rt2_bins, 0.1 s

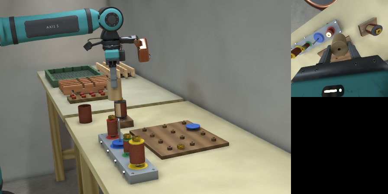R 499 31 216, 0 1 -100, 11 99 1, 49. Camera 338 -1430 517, 18 95 -24, 98 -19 -5

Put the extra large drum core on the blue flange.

0 127 109 126 128 127 132 164
